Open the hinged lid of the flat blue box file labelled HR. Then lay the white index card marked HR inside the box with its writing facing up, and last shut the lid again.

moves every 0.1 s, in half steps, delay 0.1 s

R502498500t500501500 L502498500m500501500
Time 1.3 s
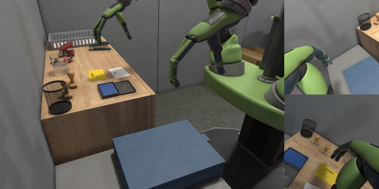C531 R468557471500600500407500463118t515472641i523610644m506610644e569468526 L533553362500600500593500537118t515527641i523390644m506390644e648466362

R502498502500502500500t500506502i500494500m500494500 L504502502500506500500t500495502i500506500m500506500
R500500502500506502500t500511502i500488500m500488500 L506508506502514498500t500489502i500512500m500512500
R498502504500510502500t500511504i500488500m500488500 L510518510502526496500t500489502i500512500m500512500
R498504504498512502500t500512501i500488500m500488500 L513524513502536494500t500492503i500512500m500512500
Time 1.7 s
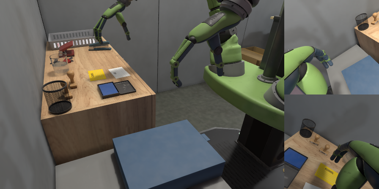C531 R467557472500600500406500465105t515481643i523601644m506602644e569468526 L534554363501600500595499532106t515520643i523399644m506399644e648466362

R496504504498514502500t500510500i500488500m500488500 L513530517502542494500t500490500i500512500m500512500
R496506506498518502500t500505498i500488500m500488500 L513532519502544494500i500512500m500512500
R496506506500520504500t500504499i500488500m500488500 L515532519502546494500t500495498i500512500m500512500
R496506506500522504500t500506501i500488500m500488500 L515532519502546492500t500495500i500505500m500505500
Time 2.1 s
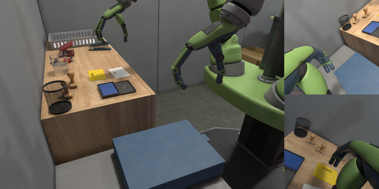C531 R467559472499600499404499474080t515491644i523586644m506587644e569468525 L536559365505600500600495509079t515508644i523414644m506414644e648466361

R496506506500522504500t500508499i500488500m500488500 L517532517500548492500t500493499i500505500m500505500
R494506506500522504500t500508499i500490500m500489500 L515532519500546492500t500491499
R494508506500522504500t500506500i500495500m500495500 L515532519498548492500t500493500
R494508508500522504500t500510501i500497500m500497500 L515532521498546492500t500496500
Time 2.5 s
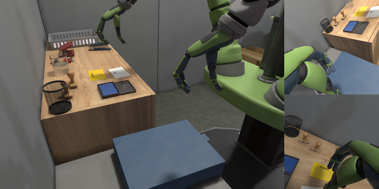C531 R465560473496600500401496488057t515499645i523571644m506571644e568468523 L539565369510599498597490478066t515501645i523420644m506420644e644466360

R494508508500522504500t500512502 L515532519498548492500t500499500i500501500m500501500
R494506506500520504500t500503501i500497500m500498500 L515532521498546494500t500499500
R496506506500520504500t500510502i499492498m500495499 L515532519498546494500
R496506506500522504500t500503500i500501500m501500500 L517532521498546494500
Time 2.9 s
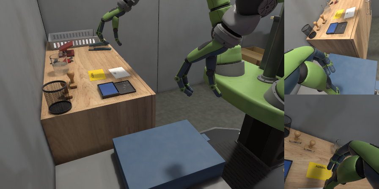C531 R464562475494600500400494501044t515508647i523567643m506569644e567468522 L542571372513599493587485452062t516498645i523421644m506421644e639467358

R496506506500522504500t500507500i500498499m500499499 L517532521496546492500
R494508508500522504500t500499499i501505501m500503500 L517532521496548494500m500499500
R494508508500522504500 L517532519496546494500
R494508506500522504500i500503501 L517532521496546494500
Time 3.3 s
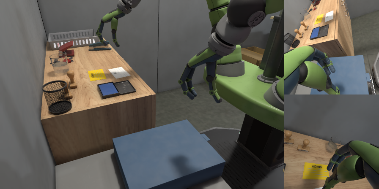C531 R463563476492600501401492512041t515513646i523568643m506569643e566468520 L544576375514598487572481433062t516498645i523421644m506421644e634468357

R496508504502522504500 L517532521494546494500
R494508506502522504500 L517532521494546496500
R494508506502522504500 L519532521494546496500
R494510506500522504500 L519532521494546496500
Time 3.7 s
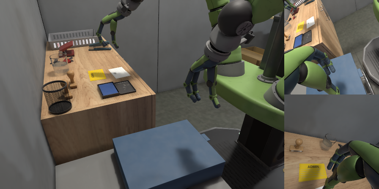C531 R461565477490599503404490525043t515512646i523570644m506570643e564468517 L546582378512597480550477417062t516498645i523421644m506420644e629469355

R496510506500520504500 L519534521492546496500
R496512508502520504500 L517534521492546496500
R496512506502522504500 L517534521492546498500
R494514506502522504500 L519534519492546498500
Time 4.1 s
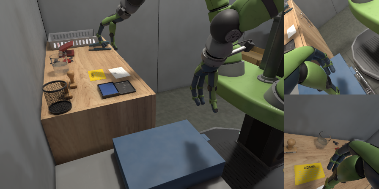C531 R460567478488599504408488537043t515512646i523570644m506570643e562469515 L549588381508596473525472407062t516498645i523421644m506420644e623471355

R494514504502522502500 L519534519492548498500
R494516506502522502500 L519534519492548498500
R496518506502522502500 L519534519494546500500
R496520506502522504500 L519536519494546500500
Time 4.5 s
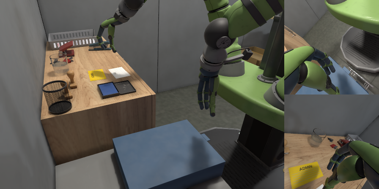C531 R459570479488599507414486549043t515512646i523570644m506570643e559470510 L551594384500595467498467405062t516498645i523421644m506420644e617473354

R496520506502522504500 L521536519492546502500
R494524506502522504500 L519538519492546502500
R494528506502522504500 L519538517492546502500
R496530506502522504500 L519540517494546502500
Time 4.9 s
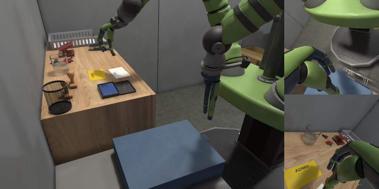C531 R458574480487599510421484559043t515512646i523570644m506570643e555472506 L554600387489593465473463411062t516498645i523421644m506420644e612474355

R496530506502522502500 L519540517492546502500
R496532506502520502500 L519542517494546504500
R496534506502520502500 L519546515494546504500
R496536506504522502500 L519550513494546504500
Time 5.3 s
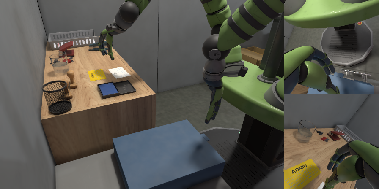C531 R457579481487598512430482569043t515512646i523570644m506570643e551474500 L556608390478591466451459423062t516498645i523421644m506420644e606476356

R496532506502520502500 L517552511494546506500
R496526506502516502500 L517554511494546506500i500499500
R498520506502512502500 L514548509494542506500
R498518504502512502500 L512538509496534504500
